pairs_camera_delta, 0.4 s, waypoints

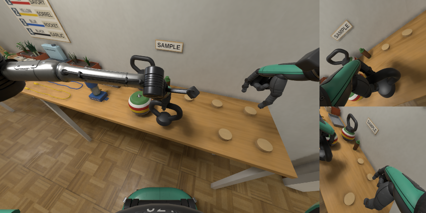R 310 -34 364, 0 67 74, -17 -73 66, 41, tips 15 8 124, 15 85 125, 6 44 74, -10 40 66, -21 40 60. L 23 0 480, 0 67 74, -23 72 -65, 1, tips 13 -35 123, 24 -54 126, 7 -49 123, -10 -42 56, -22 -42 51. Base. Head 0 41. Camera 499, 0 -66 -75

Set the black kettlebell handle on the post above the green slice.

R: position x=+0 y=+1 z=-1 rotation rx=+0.1 ry=+0.0 rz=+0.0 grip=-1 thumb thumb_x=+0 thumb_y=+0 thumb_z=+0 index index_x=+0 index_y=+0 index_z=+0 ring ring_x=+0 ring_y=+0 ring_z=-1 little little_x=+0 little_y=+0 little_z=+0 | L: position x=-25 y=-75 z=-58 rotation rx=+0.1 ry=-0.9 rz=-1.2 grip=-1 thumb thumb_x=+9 thumb_y=-31 thumb_z=-14 index index_x=-6 index_y=+23 index_z=-11 middle middle_x=-2 middle_y=+11 middle_z=-6 ring ring_x=+0 ring_y=+1 ring_z=+0 little little_x=+1 little_y=+1 little_z=+1 | base forward=+0 left=+0 turn_left=+0.0
